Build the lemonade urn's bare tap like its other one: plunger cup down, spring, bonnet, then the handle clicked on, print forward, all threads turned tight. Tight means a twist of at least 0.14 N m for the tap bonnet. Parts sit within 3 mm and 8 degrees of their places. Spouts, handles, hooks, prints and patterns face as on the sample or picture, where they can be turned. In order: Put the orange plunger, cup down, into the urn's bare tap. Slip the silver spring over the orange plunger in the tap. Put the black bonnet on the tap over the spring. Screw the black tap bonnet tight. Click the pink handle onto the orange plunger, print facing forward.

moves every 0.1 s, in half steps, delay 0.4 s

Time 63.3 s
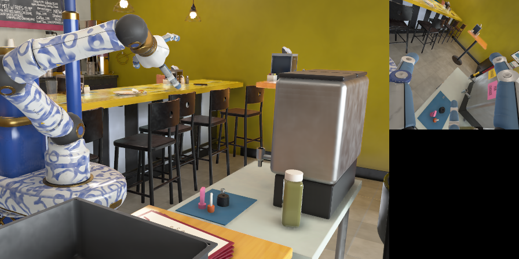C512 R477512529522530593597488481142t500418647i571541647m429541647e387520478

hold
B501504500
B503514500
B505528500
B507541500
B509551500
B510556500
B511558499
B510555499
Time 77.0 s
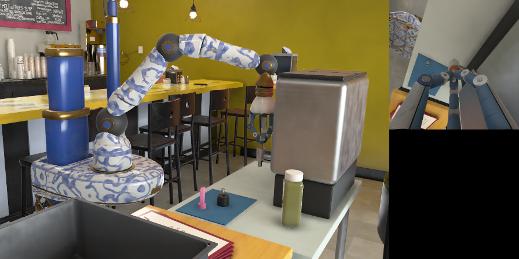C512 R559575566501600500584499446002t500491646i508504646m493504646e479501577

Rt500500501i499500500m501500500
R500500500t500499500i501500500m499500500
R500496500t500498500i501501500m499501500
R500484500t500498499i502501499m498501499
R496472499t500497499i502501499m498501499
R475460500t500492500i508505500m492505500
R452460499t500489500i511507500m489506500
R432488491t500491501
R422526484
R423556477
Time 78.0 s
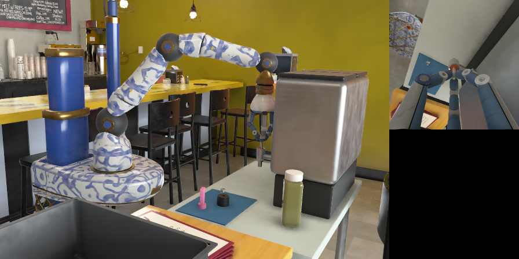C512 R558571566501600500584499446009t500487646i511506646m490506646e477499577

R428568476t500499500
R439578477
R447582478
R456588480
R465590482
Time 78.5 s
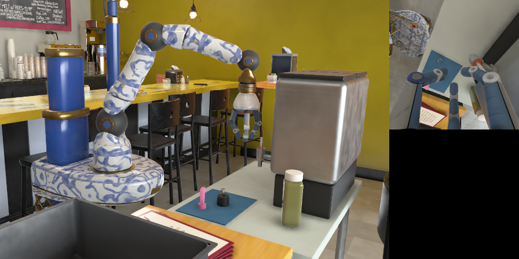C512 R540576562501600500584499446032t500477647i521512646m479511646e462491577

R474586486
R481578490
R490560494
R495540495
R497520497
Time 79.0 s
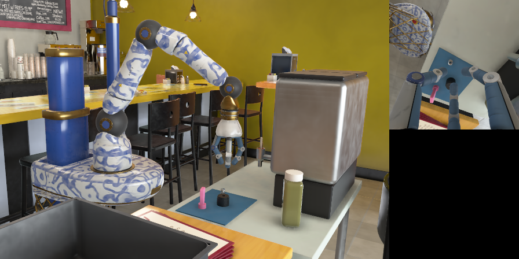C512 R529598557501600500584499446032t500476646i521512646m479512646e464492574

hold
hold
hold
hold
R502512501500498500500
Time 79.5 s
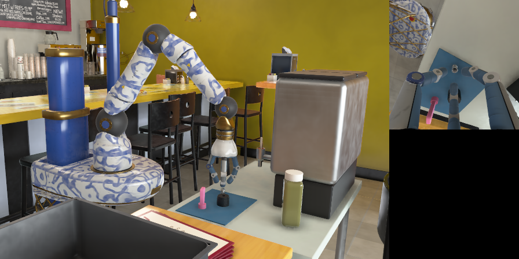C512 R527610555501600500584499446032t500476646i521512646m479512646e468494573

R503524503
R500528502
R500524500
R500520500
R500516500
R500508500
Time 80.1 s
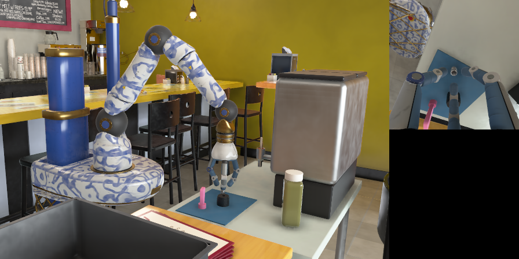C512 R527614556500600500584499446032t500476646i521512646m479512646e470495572

hold
hold
hold
Rt500504500i497498500m503499500
hold
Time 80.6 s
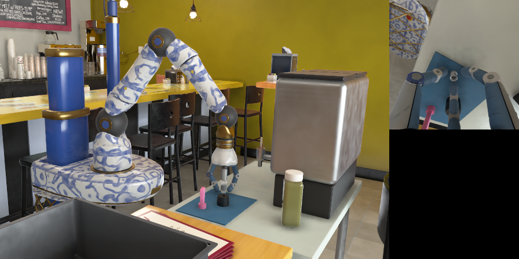C512 R527617556501600500584499446032t500476646i521512646m479512646e472497572

Rt500504500
Rt500504500i497498500m503498500
Rt500504500i497498500m503498500
Rt500504500i497498500m503498500
Rt500504500i496498500m503498500
Rt500504500m503498500
Rt500504500i496498500m503498500
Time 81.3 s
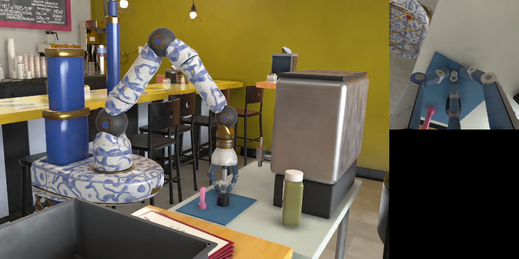C512 R527617556501600500584499446022t500482646i517510646m483510646e472497572

Rt500504500i496498500m504498500
Rt500504500i496498500
Rt500502499i497498499m503499499
Rt500505497i493496496m507496496
Rt500508495i489494493m511494493
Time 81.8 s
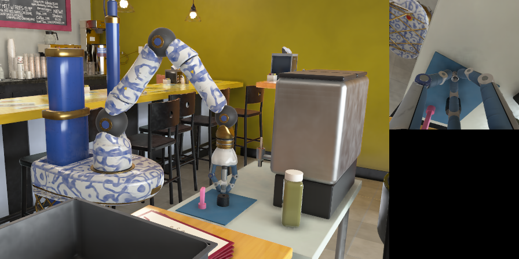C512 R527617556501600500584499446013t500488647i513508647m487508647e472497572

R500492500
R500474500t500507496i490495494
R502450501m510495495
R507428503t500506497
R515412503
R520404506
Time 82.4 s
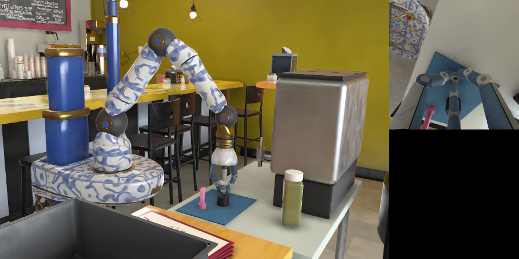C512 R527616556501600500584499446010t500489646i512507646m488507646e471496572

R529400508
R533402511
R542406513
R549410515
R558414517
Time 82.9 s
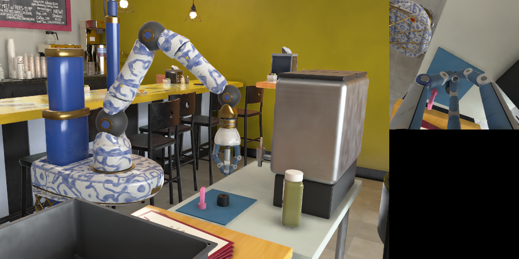C512 R530595557501600500584499446010t500489646i512507646m488507646e462491575

R564420520
R571432522
R573448522
R566468519
R551482517
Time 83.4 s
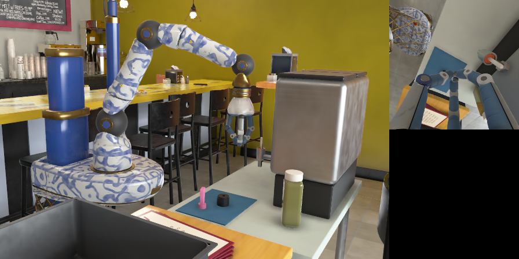C512 R542571561501600500584499446010t500489646i512507646m488507646e465492576

R533492511
hold
R504500501
hold
hold
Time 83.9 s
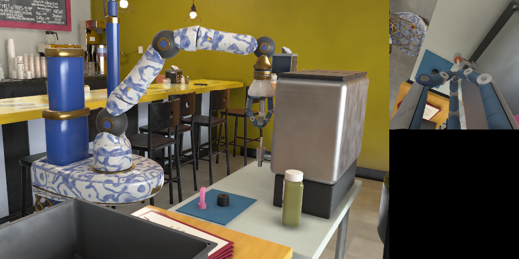C512 R558560566500600500584500446010t500489646i512507646m488507646e478500577

R498516500
R498528500
R498534500
R498530500
R498526500
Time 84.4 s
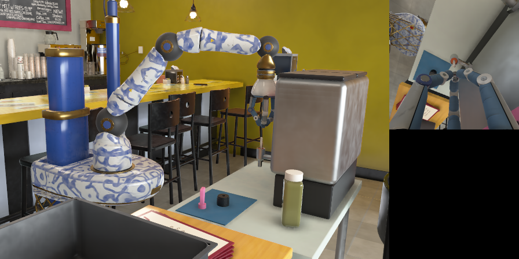C512 R559561566501600500584499446010t500489646i512507646m488507646e478500577

R500524500
R500524500
R500524500
R500522500
R500522500
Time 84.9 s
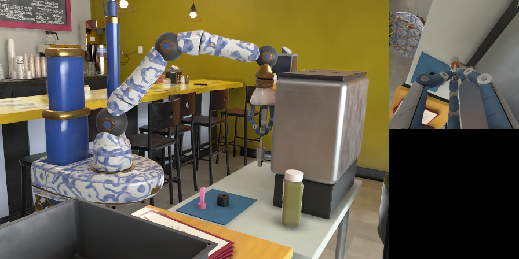C512 R559569566501600500584499446010t500489646i512507646m488507646e478500577

R500524500
R500522500
R500522500
R498520500
R500512500
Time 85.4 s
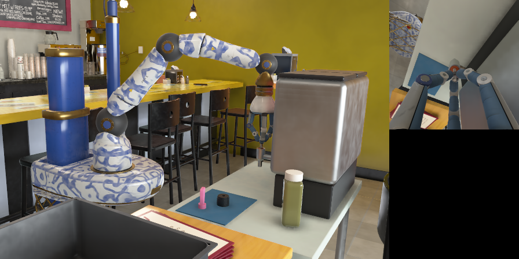C512 R559575566500600500584500446010t500489646i512507646m488507646e479501577

hold
hold
Rt500504498i492497496m508497496
R500500500t500501499i497499499m503499499
R500498500t500499500i501500500m499500500
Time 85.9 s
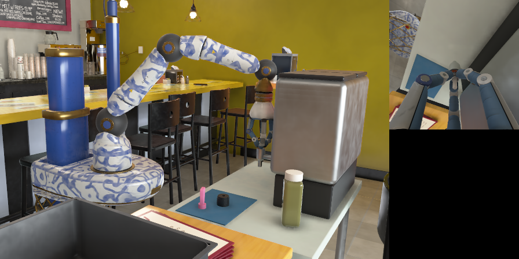C512 R559579566501600500584499446010t500489646i512507646m487507646e479501576

R500494500t500499500i501500500m499501500
R500482500t500498500i502501500m498501500
R500466498t500498500m498501500
R493442496t500493500i505503500m495503500
R483430490500498500500t500487500i510506500m490506500
R462446470500484500500t500483500i514509500m486508500
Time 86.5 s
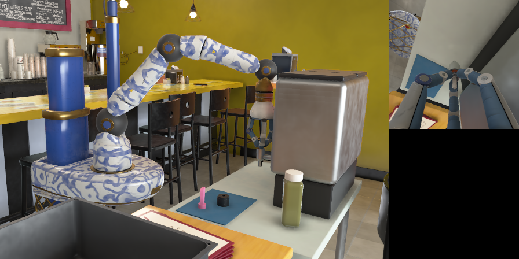C512 R559578566501600500584500446014t500487646i514508646m486507646e479501577

R445478451498464500500t500484501i513508501m487508501
R437508443498446500500
R441526444498434500500m496503500
R446540445498428500500t500498500i502501500
R449548448498428499500
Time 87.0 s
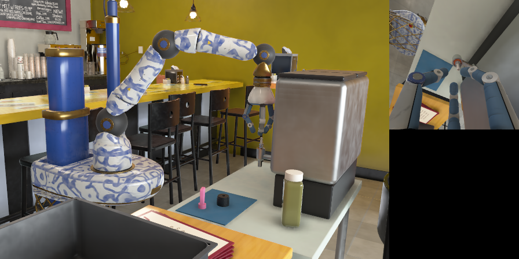C512 R553565562501600500588499453040t500472646i524514646m475514646e471496575

R452554452498428499500
R454558455498428499500
R459562458498426499500
R462564460498426499500
R465570465497428497500
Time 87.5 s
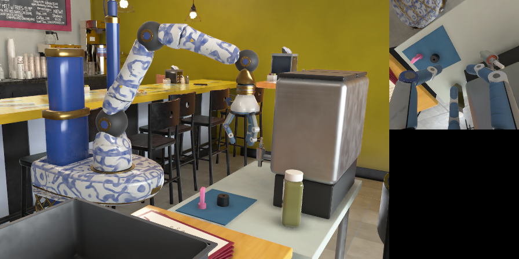C512 R539575547503600498599497512055t500465647i531518647m469518646e461491570

R468574471499430496500
R476574475500436498500
R481570480500448498500e516514474
R487558489500468498500e517512484
R492542494
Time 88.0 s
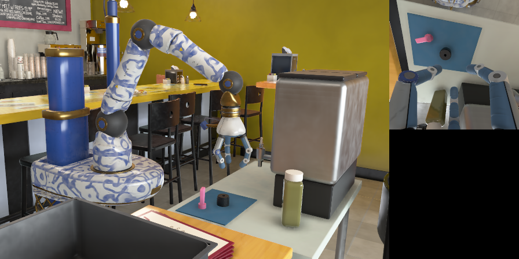C512 R529592537506600499572496570055t500465647i531518647m469518646e459492564

R495520497
R498506499
hold
hold
R501514498
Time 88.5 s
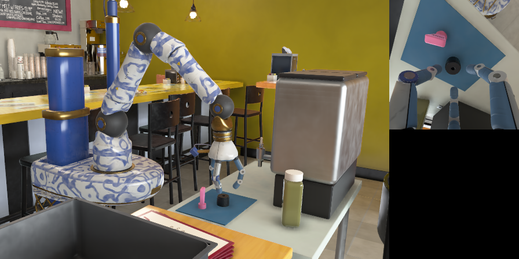C512 R525607533507600501546496589055t500465647i531518647m469518646e463495559

R501528498
R501534498
R500532500
R498528500
R498520500
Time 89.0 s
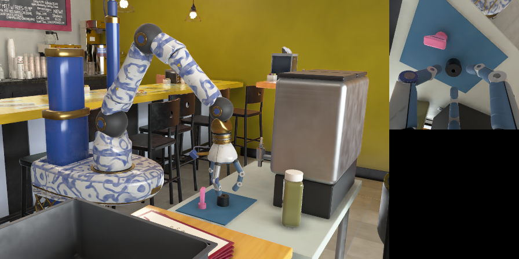C512 R525609533507600501546496589055t500465647i531518647m469518646e464496558

R500510500
hold
hold
hold
R500500500t500505500i496497500m504498500
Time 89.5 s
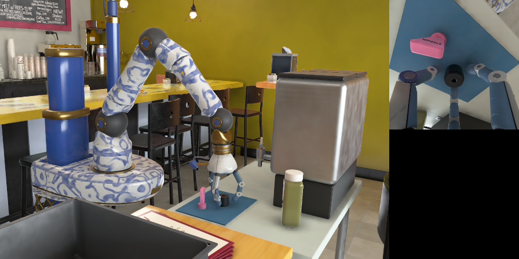C512 R525616533507600501546496589055t500465647i531518647m469518646e467498556

hold
Rt500505500i496497500m504498500
Rt500505500i495498500m504498500
Rt500505500i495498500m504498500
Rt500505500i495498500m504498500
Rt500505500i496497500m504498500
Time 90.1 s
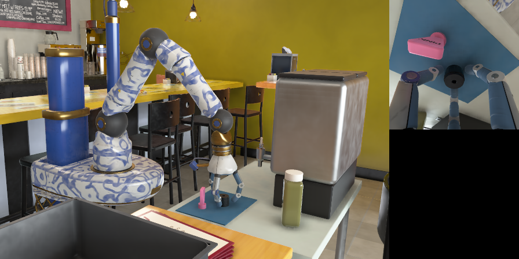C512 R526617533507600501546496589047t500469647i527515647m473516646e467498556

Rt500501500i496497500m504498500
Ri500499500m504498501
Rt500505499i495497498m504497499
Rt500512496i487492494m511493495
Rt500517493i481489490m517490491
R500490500t500513495i485491493m513492493
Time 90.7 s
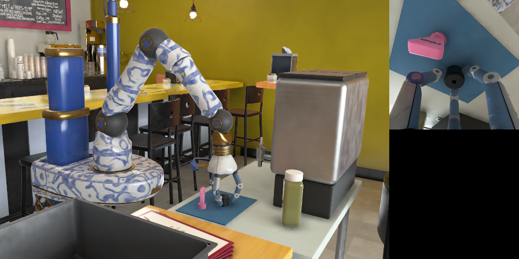C512 R526617533507600501546496589037t500474647i523513647m477513647e467498556

R500472502t500512495
R501446504498496500500
R502424510498488500500
R505416513500478500500t500512495i485490493m514492494
R508422515502470500500t500514494i483489491m516491492
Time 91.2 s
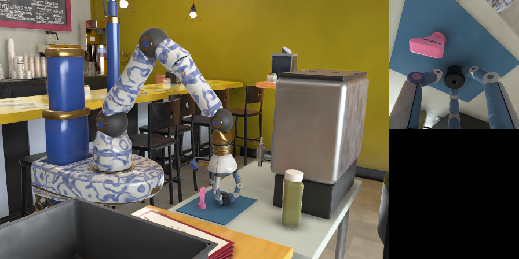C512 R526614533507600500546496589033t500476647i521513646m478513646e466497557

R512432516500464500500t500516493i481487490m518490491
R515436519500462500500i480487489m519489490
R517438521500462500500
R518438523500462500500
R521440526500460502500
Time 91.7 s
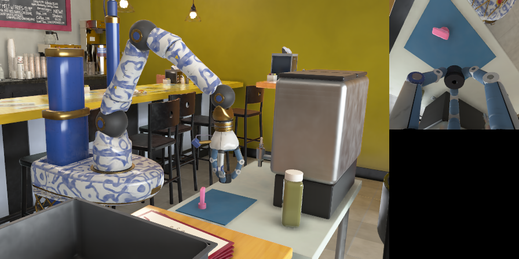C512 R527595536508600501527497596033t500476647i521513646m479512646e458491562

R525442527500460502500
R527446527502462500500
R529448528502462500500
R532448531500462500500
R537452534500462500500
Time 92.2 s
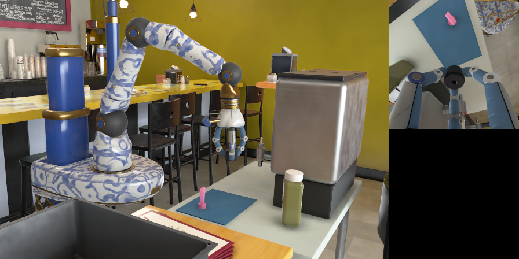C512 R532579543506600503491497600033t500476647i521513646m479512646e455490564

R537454536500462500500
R541458535500462500500
R543462535500462500500i481486490
R546468538502462500500
R550474539502464500500
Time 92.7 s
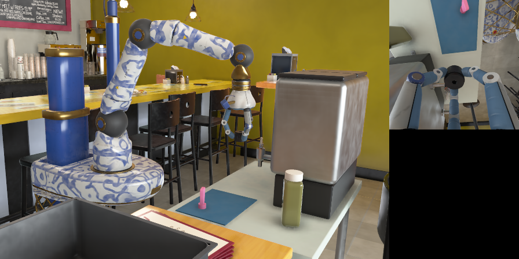C512 R540565551504600505458497591033t500476647i521513646m479512646e459491564

R552478539500468500500
R550484536500478500500
R542490529
R527496518
R513498509
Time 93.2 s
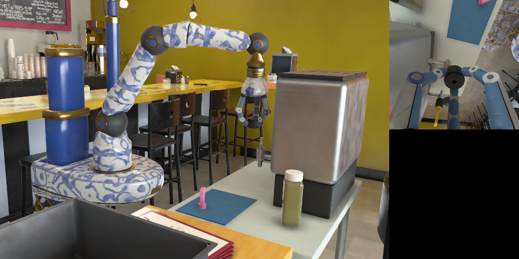C512 R553557561502600506431497572033t500476647i521512646m479512646e471497564

Rt500514494i484489492m516492493
Rt500512495i487490494m513494494
Rm513493494
R500508498
R500522500498500499500
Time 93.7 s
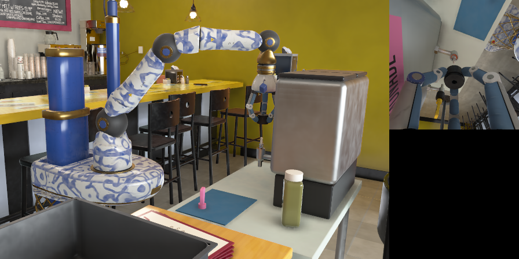C512 R559556566502600506428497569033t500476647i521512646m479512646e477502564

R500534500
R500542500
R500546498498500500500i485490493m514492494
R500548500
R499542502498500499500t500513494i484489492m514491493
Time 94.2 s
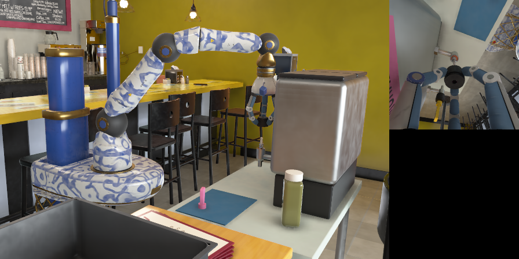C512 R559560566502600505428498569033t500476647i522512647m479513646e476501564

R498534500
R498524500t500515494i482488491m516490492
R500520500
R502514500t500512495i486491493m512493494
R500512500
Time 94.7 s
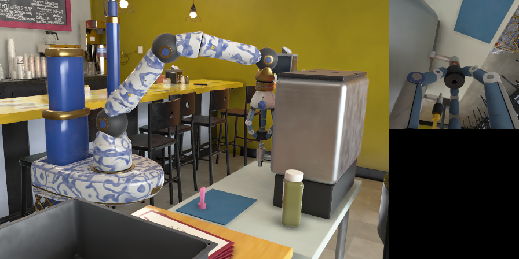C512 R559571566503600504428499569033t500476646i522512647m479513646e476501564

R500510500
hold
hold
hold
hold
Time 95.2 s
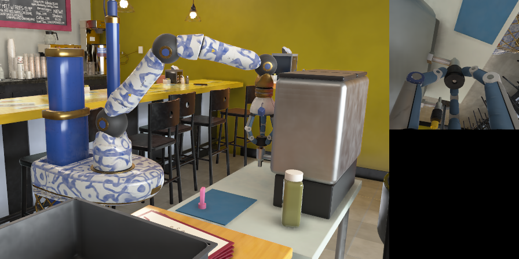C512 R559576566503600504428499569033t500476646i521513646m479513646e477502563

R500506500
R500514500t500511496i488491494m512493495
R500516498m511493496
R500514498500502500500t500510496m511494496
R498510500500518500500i489491495
R498504500500540500500
R498502500498572500500t500511496i487490494m512492495
